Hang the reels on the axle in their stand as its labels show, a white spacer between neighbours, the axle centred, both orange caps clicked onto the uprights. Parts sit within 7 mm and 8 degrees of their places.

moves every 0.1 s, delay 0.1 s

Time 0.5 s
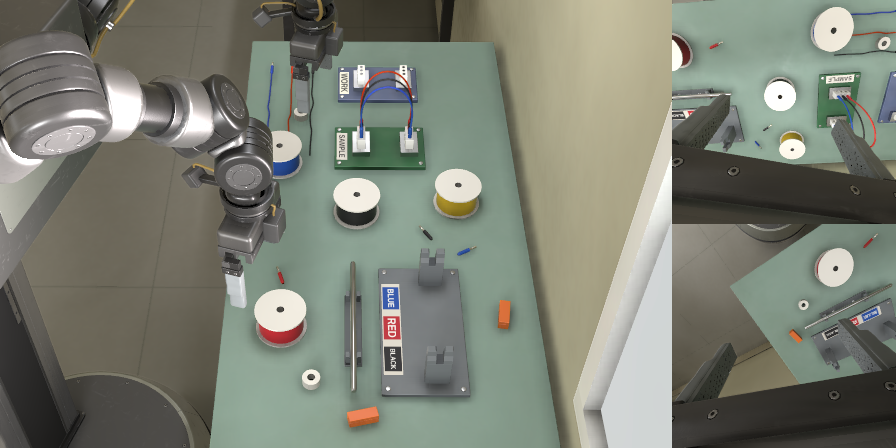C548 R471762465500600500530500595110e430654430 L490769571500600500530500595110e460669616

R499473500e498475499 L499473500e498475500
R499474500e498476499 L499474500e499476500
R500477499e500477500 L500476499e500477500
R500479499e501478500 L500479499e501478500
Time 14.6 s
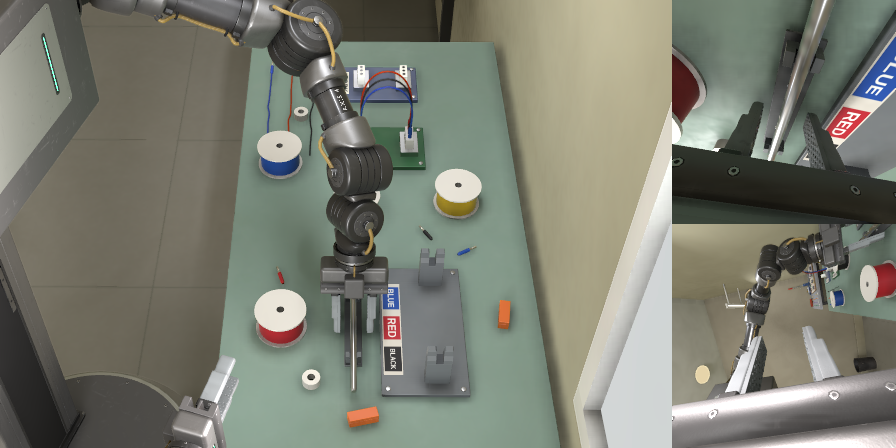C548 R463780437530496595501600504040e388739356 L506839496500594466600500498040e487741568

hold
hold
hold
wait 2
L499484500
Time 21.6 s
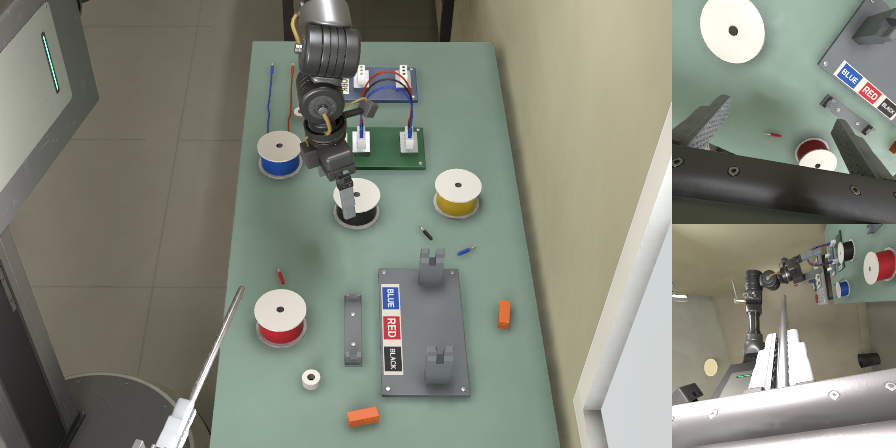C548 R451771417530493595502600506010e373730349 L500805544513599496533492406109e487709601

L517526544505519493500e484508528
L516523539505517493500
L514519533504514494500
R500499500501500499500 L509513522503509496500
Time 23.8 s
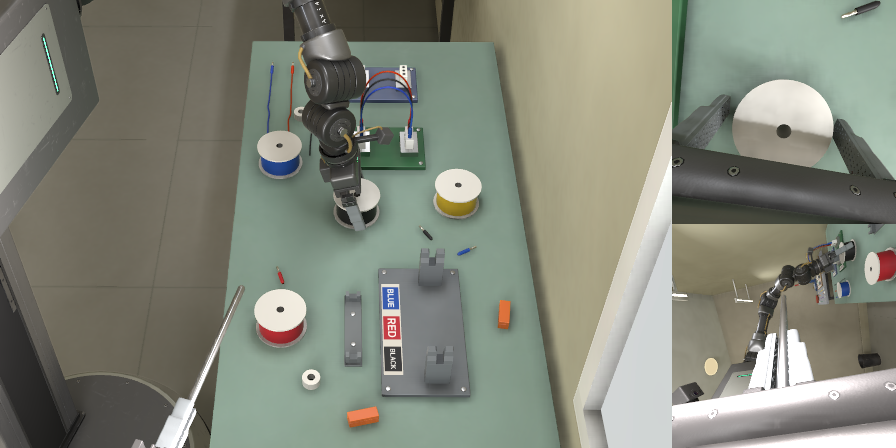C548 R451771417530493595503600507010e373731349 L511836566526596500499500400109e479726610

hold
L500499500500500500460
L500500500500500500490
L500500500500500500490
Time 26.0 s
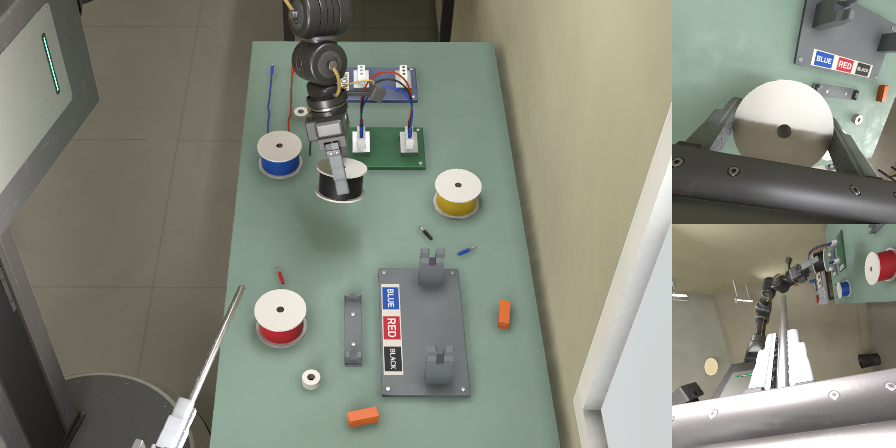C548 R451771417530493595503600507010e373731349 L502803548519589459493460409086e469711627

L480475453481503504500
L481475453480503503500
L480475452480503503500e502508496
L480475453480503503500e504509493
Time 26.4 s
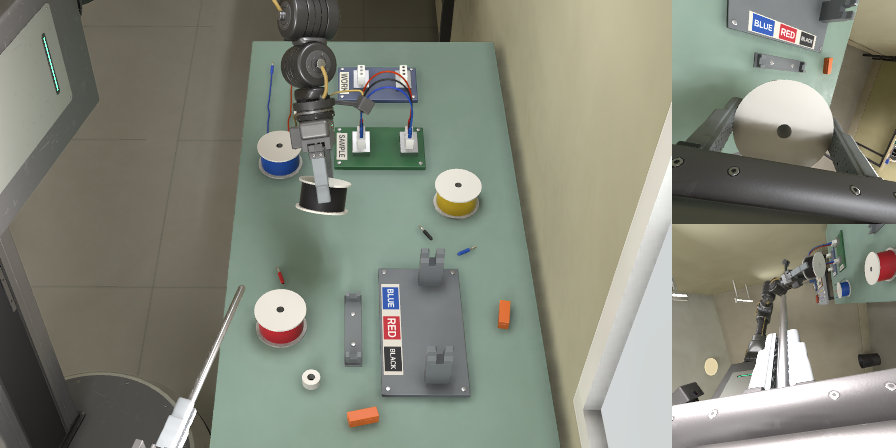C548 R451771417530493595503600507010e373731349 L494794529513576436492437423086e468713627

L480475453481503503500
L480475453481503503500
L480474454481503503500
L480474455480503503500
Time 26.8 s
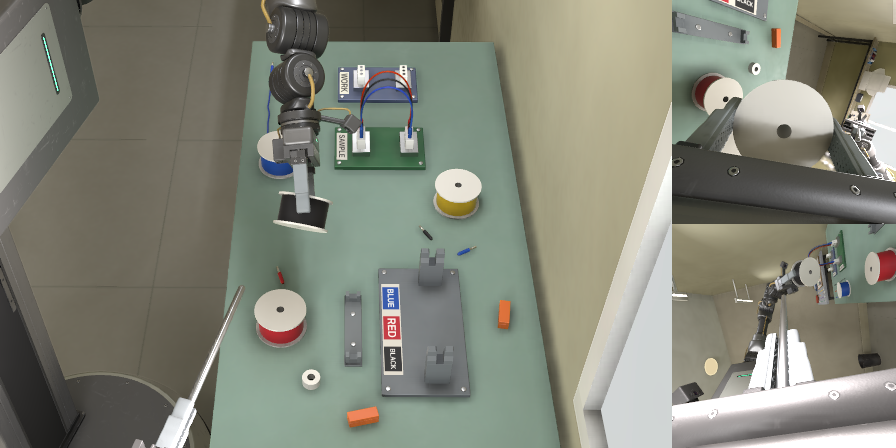C548 R451771417530493595503600507010e373731349 L486784510507557418493419442086e471718624

L480474455480504503500e509520482
L480474455481503503500e510521479
L480475455481503503500e510524475
L481478455481503503500
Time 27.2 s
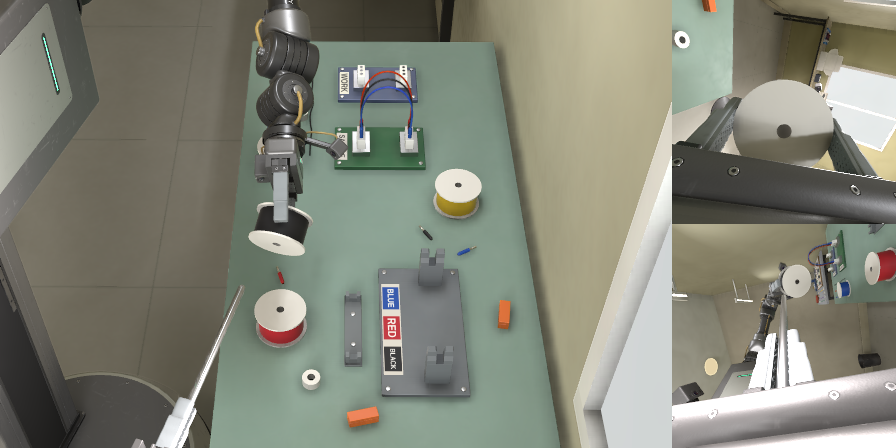C548 R451771418530493595503600507010e373731349 L479773491501534406494406466086e474726617

L482483456481503503500
L485489462484503503500
L488494471488502502500
L494498484493501501500
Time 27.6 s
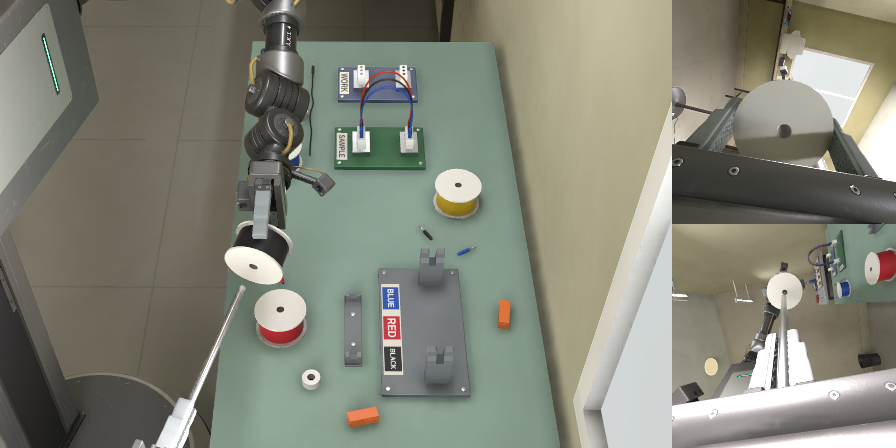C548 R451771417530493595503600507010e373731349 L472767475496511401497401489086e477738605

hold
hold
hold
hold
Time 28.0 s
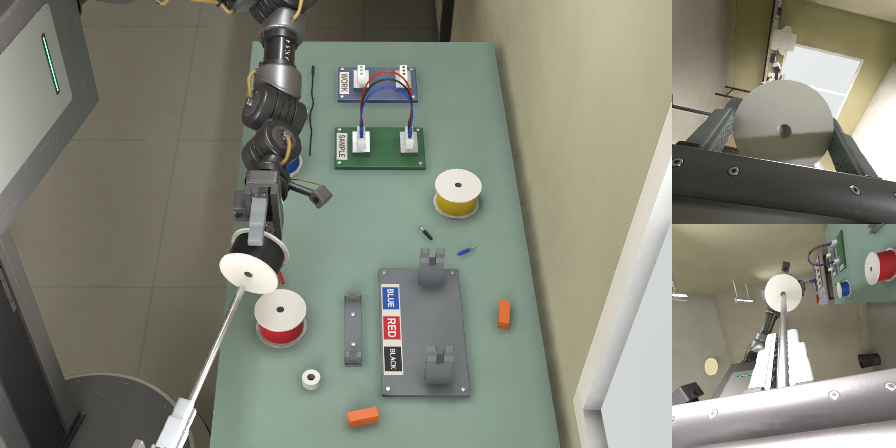C548 R451771417530493595503600507010e373731349 L471767472495507400498400493086e477742601

L497500493
L495501487
L494502485
L495501486
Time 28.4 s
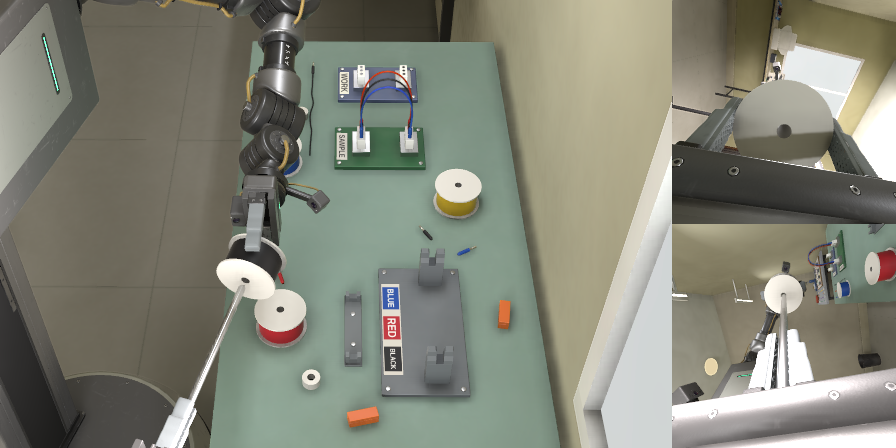C548 R451771417530493595503600507010e373731349 L470768469495507400498400493086e477743599

L494500485
L493500482e505505481
L492501478
L492501476
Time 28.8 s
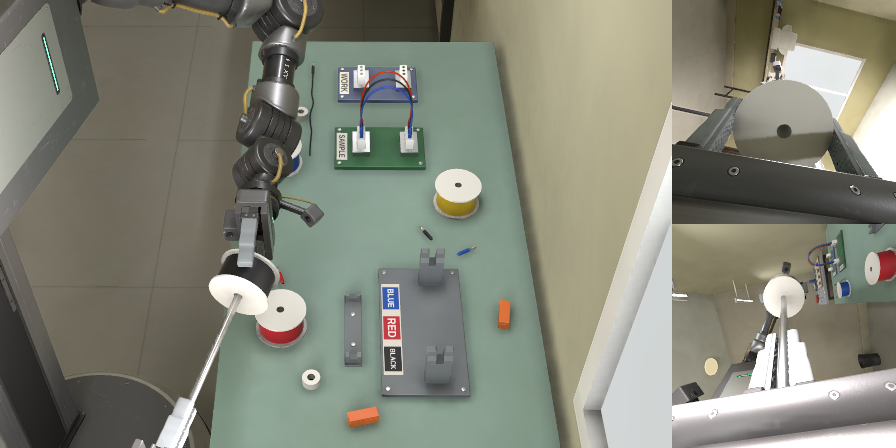C548 R451771418530493595503600507010e373731349 L468768463495507400498400493086e479746593

L493501478
L493501482
L495501488
L496500492
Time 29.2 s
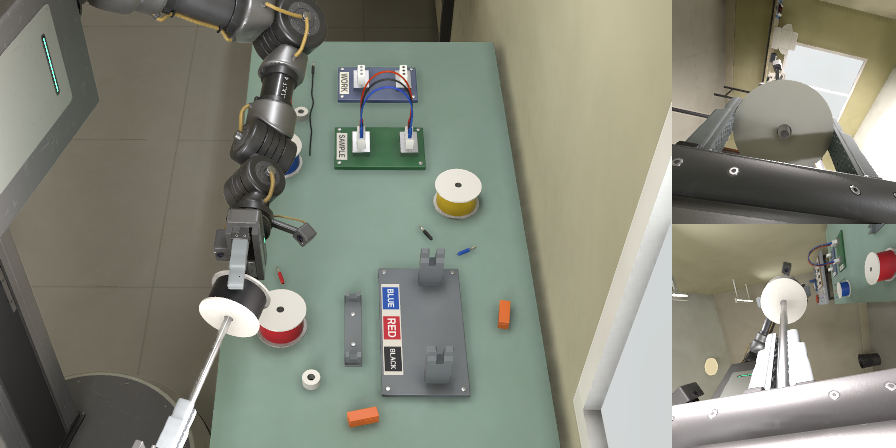C548 R451771417530493595503600507010e373731349 L465769453495507400498400493086e480749584

L498499496
hold
hold
hold
hold
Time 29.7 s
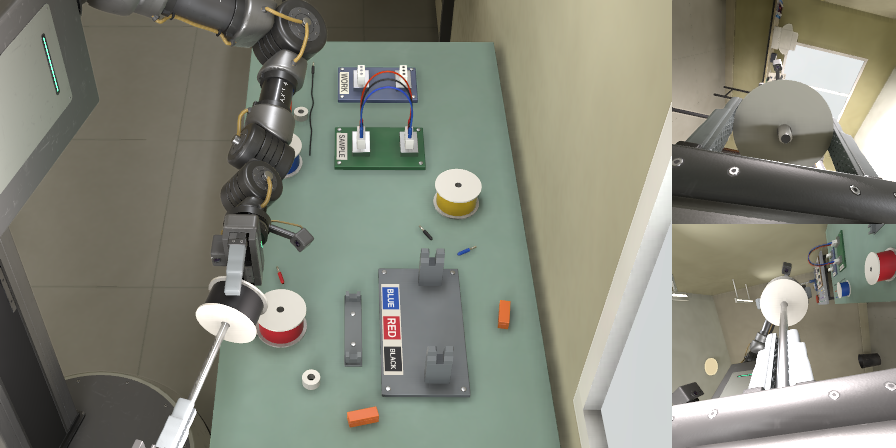C548 R451771417530493595503600507010e373731349 L464769452495507400498400493086e480750581

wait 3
L499499501500500500524
hold
hold
L500500500
hold
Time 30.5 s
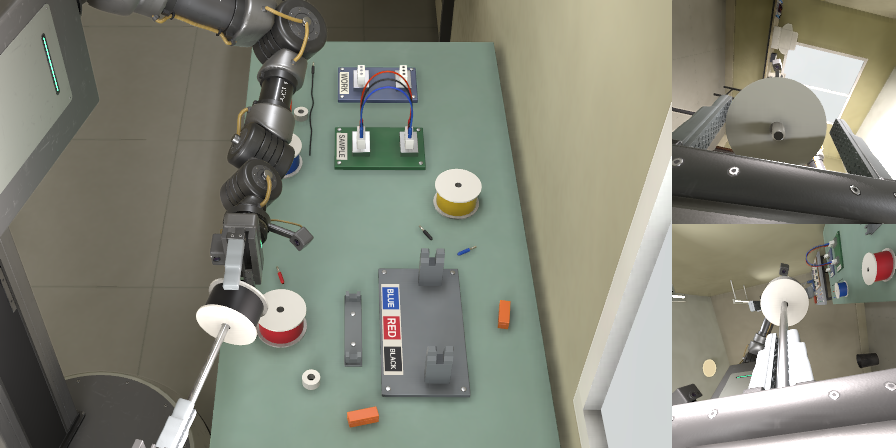C548 R451772417530494595502600505010e373730349 L464769452495507400498400493110e480750582

hold
L502499509
L507498523
L514497536501501498460e500481534
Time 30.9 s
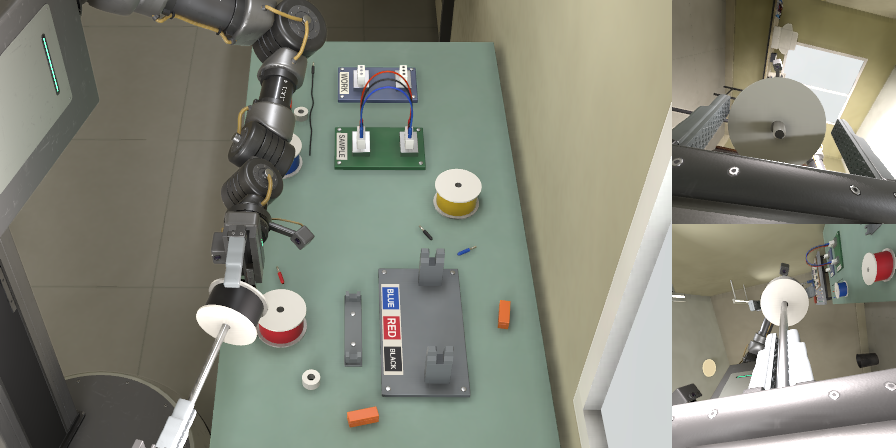C548 R451772417530494595502600505010e373730349 L465769454495507400498400493110e480750583

L521497542503503496460e503471538
L524497534506506492460
L525500518508509489460
L524502504510511487471
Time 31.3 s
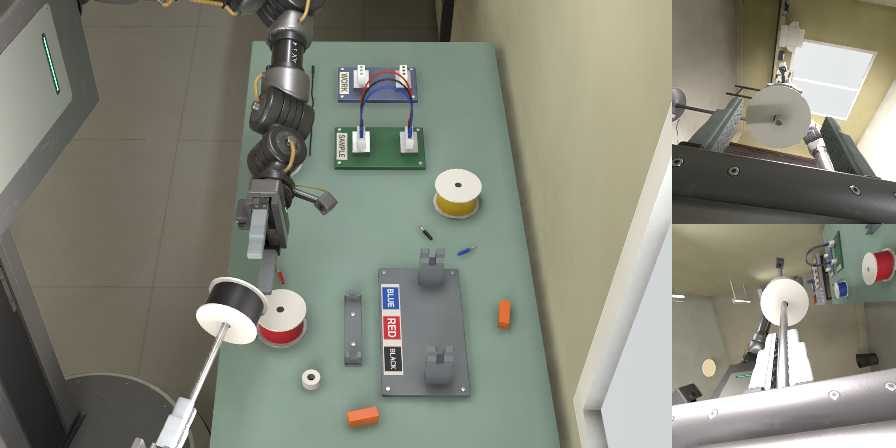C548 R451771418530494595502600505010e373730349 L472768467492511401492401489084e480740596

L520505498510512486500
L517508498510512486500
L514511500510511486500
L512514501511511485500
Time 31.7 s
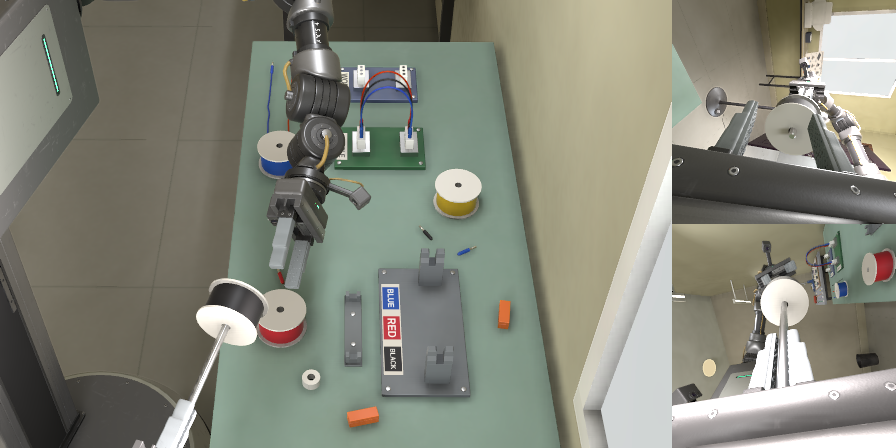C548 R451772417530494595502600505010e373730349 L481770468479529407469408478055e486728593

L509517501511511485500
L508519500510511486500
L507522500510511486500
L505523501511511486500e508482476
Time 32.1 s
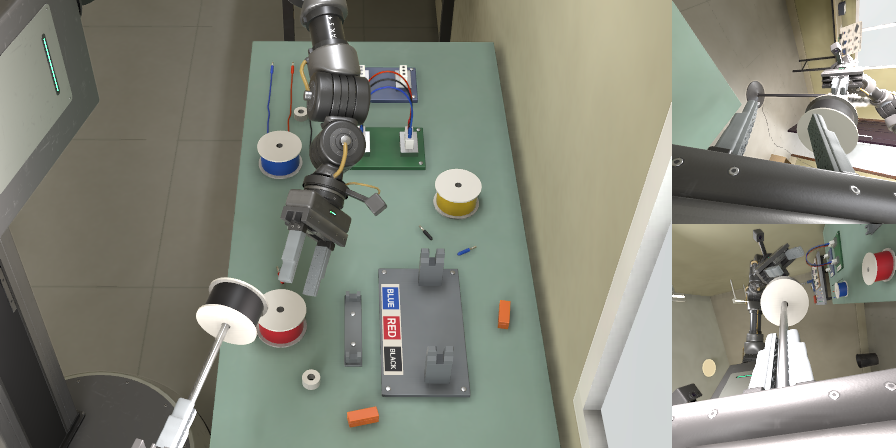C548 R451771417530494595502600505010e373730349 L485777468473546416447419473055e491720585

L504524502511510486500e507482476
L502526503510510486500e506485475
L501528503510511486500
L500528503510511486500
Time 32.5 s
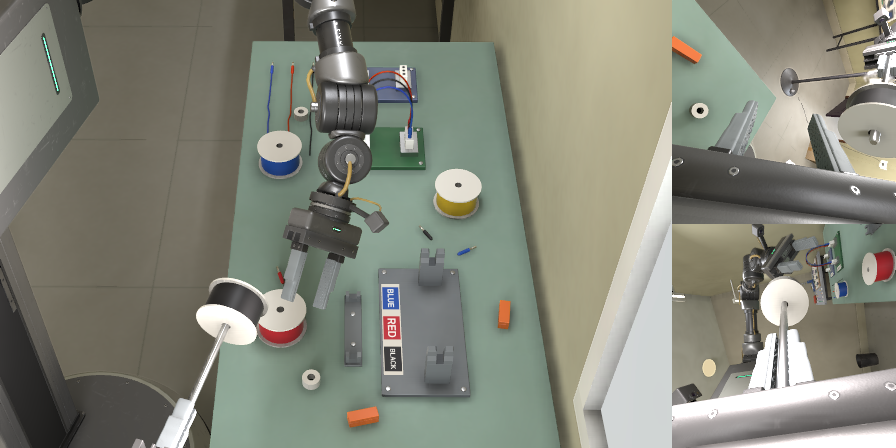C548 R451771417530494595502600505010e373730349 L487786469472561426431434471055e493714576

L501528502510511486500
L500529503511511486500
L501529503511511485500
L501528503510511485500
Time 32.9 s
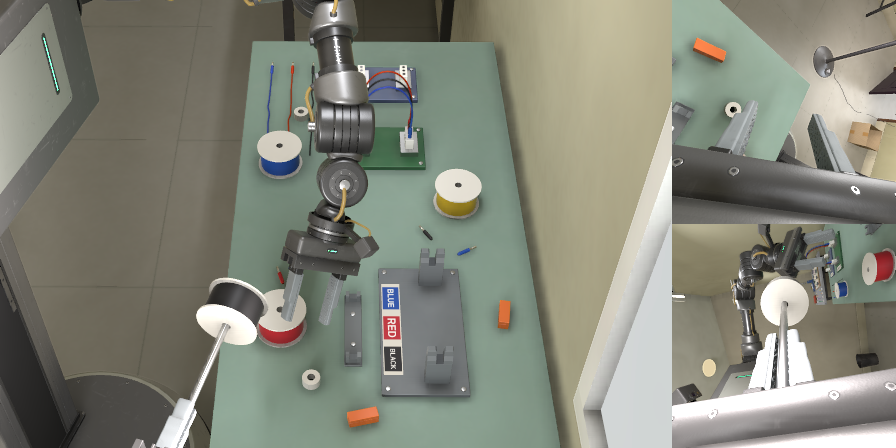C548 R451771417530494595502600505010e373730349 L487799470475578442414455476055e495711564

L501528503510511486500
L501528503510511486500
L502528503510511486500
L502527503510511486500e495508472
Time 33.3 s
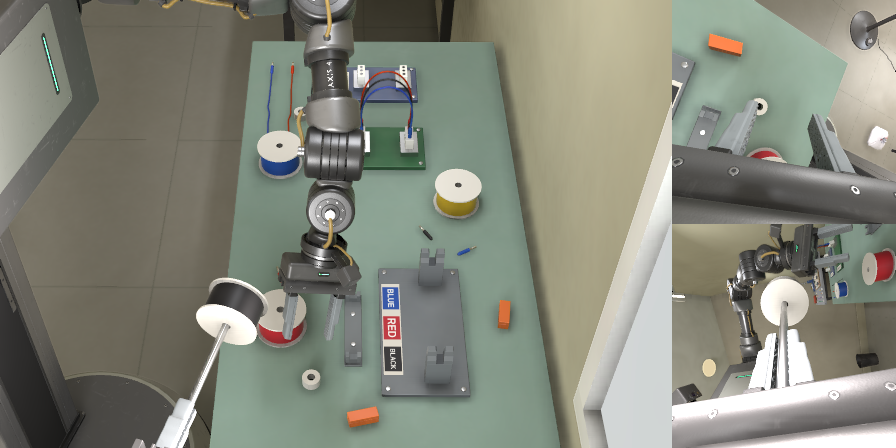C548 R451771417530494595502600505010e373730349 L488811471484589457404476486055e494710552

L502527503510510486500e494516476
L501524503510509487500e493518479
L501520503508508489500
L501513502505506492500
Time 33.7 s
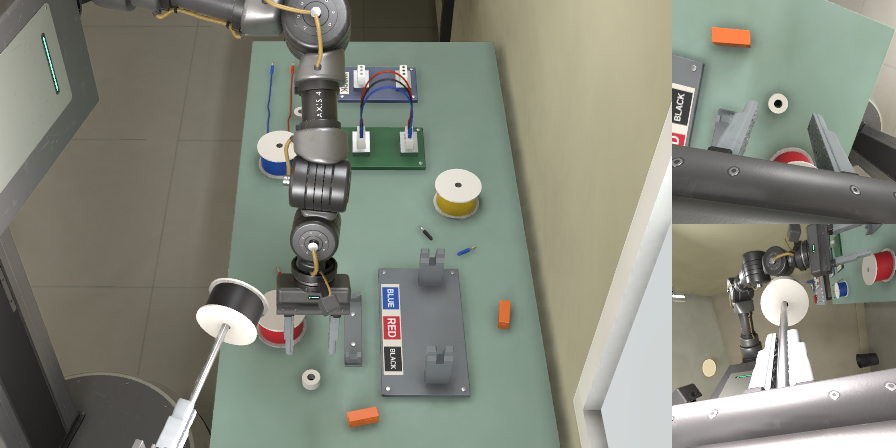C548 R451771417530494595502600505010e373730349 L489821472496596471400495498055e492715542

hold
L500501500
hold
hold
L499512498e497517499
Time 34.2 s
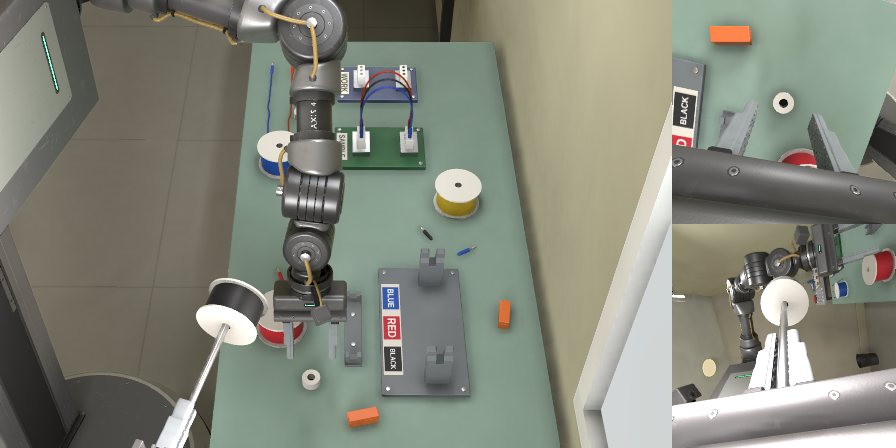C548 R451771417530494595502600505010e373730349 L489824472500597474400500501055e491717538

L498524496e494528497
L498532497501500501500
L500531498
L499526499500500500500
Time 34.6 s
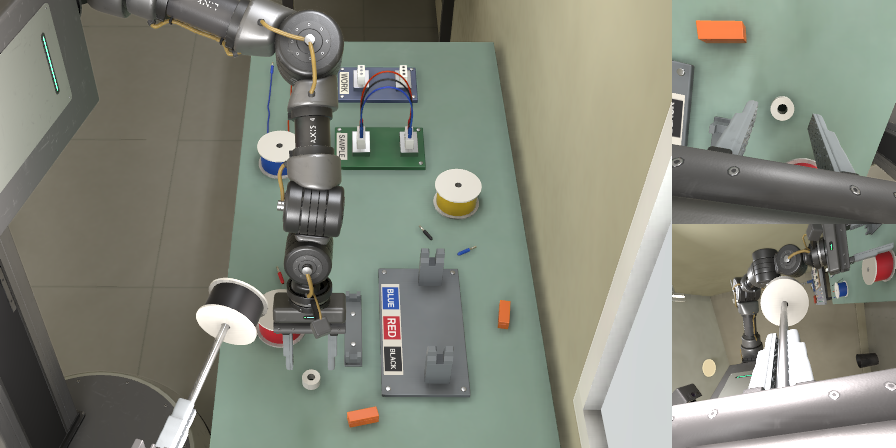C548 R451771417530494595502600505010e373730349 L488830471500597474400500501055e489725537

L499519501
L500509501
hold
L500500500
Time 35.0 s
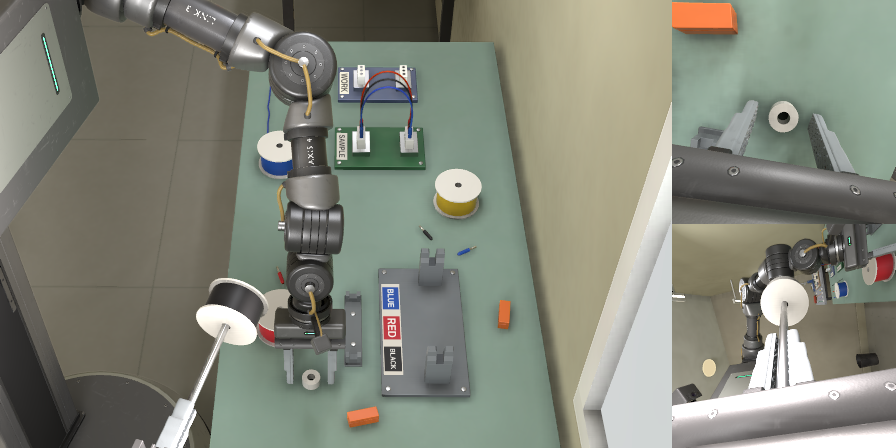C548 R451771417530494595502600505010e373730349 L488840471499597475400499501055e486731536

L500500500500500500460
L499500500500500500460
L499500500500500500460
L499499500500500500460
L500499500500500500465
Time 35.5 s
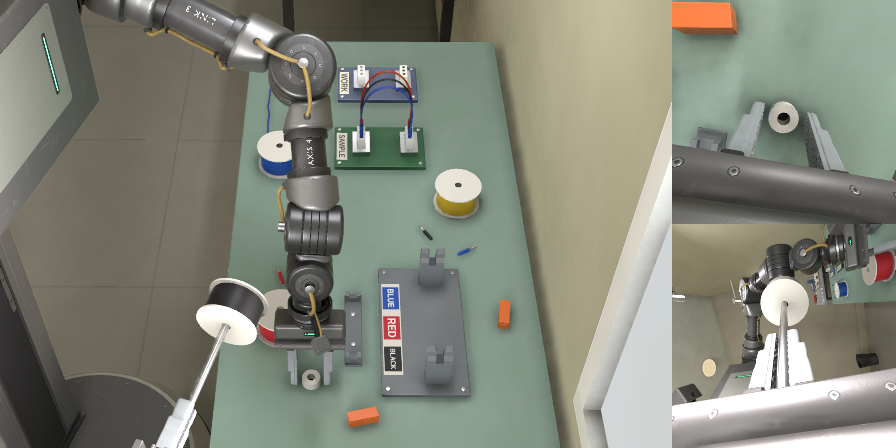C548 R451771417530494595502600505010e373730349 L488840471499597475400499501042e486731535

hold
hold
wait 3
L500485501499500500500
L500471500498499501500
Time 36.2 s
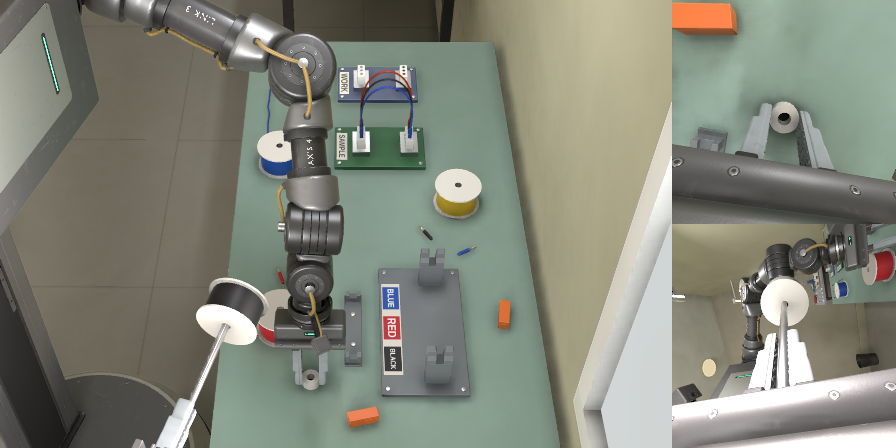C548 R451771417530494595502600505010e373730349 L488840471499597475400499501027e486731535

L499462499493497505500
L497463498489495509500
L498462498485494511500
L498463498484494512500
